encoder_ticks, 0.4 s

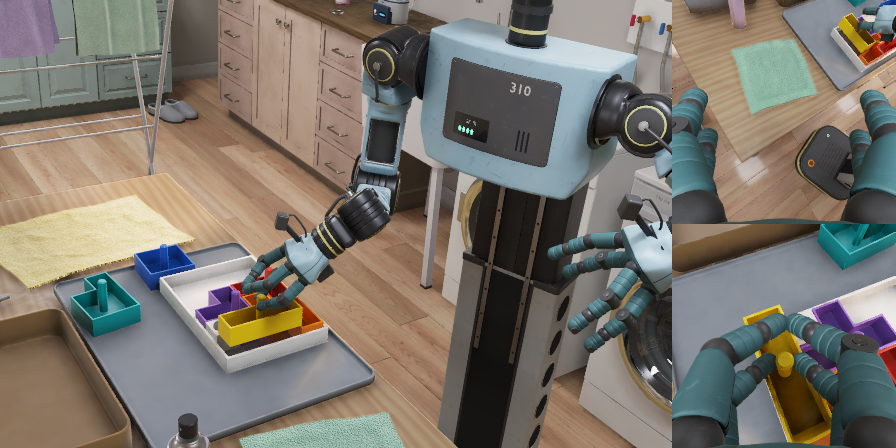R joints -6 7 -28 121 -44 -91 152, 448 -224 988, 57 -52 -63, -68 -74 0, 0, tips 19 -4 131, 19 9 130, -19 15 131, -19 -14 130. L joints 12 56 16 113 -80 91 -114, 452 291 1207, 34 -66 -67, -80 -58 16, 112, tips 19 66 131, 19 -66 131, -19 -66 131, -19 66 131. Torso joints 826. Base. Camera 1326 548 1719, -73 -52 -45, -60 79 6
1978,2123,1729,3423,1543,1012,3779,0,19,-4,131,19,9,130,-19,15,131,-19,-14,130,2187,2689,2235,3338,1136,3085,748,112,19,66,131,19,-66,131,-19,-66,131,-19,66,131,826,0,0,2048

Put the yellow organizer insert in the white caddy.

1969,2128,1731,3408,1544,1031,3795,0,19,-2,130,19,5,129,-19,10,129,-19,-9,129,2187,2689,2235,3338,1136,3085,748,112,19,66,131,19,-66,131,-19,-66,131,-19,66,131,826,0,0,2048
